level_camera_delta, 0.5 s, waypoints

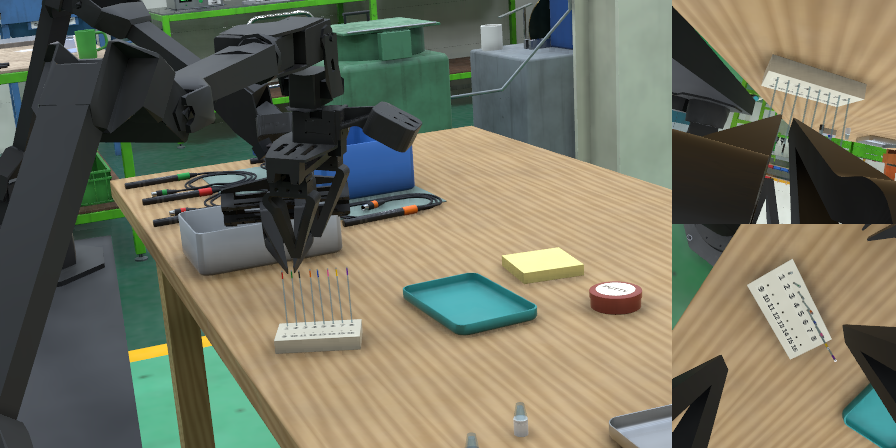R -53 303 1051, -7 100 5, 29 -3 96, 66. L -81 356 1143, 4 52 -85, 100 0 5, 6. Camera 424, -2 27 96, 100 8 0

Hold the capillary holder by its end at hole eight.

R527554508510477532500 L514517467501510501500
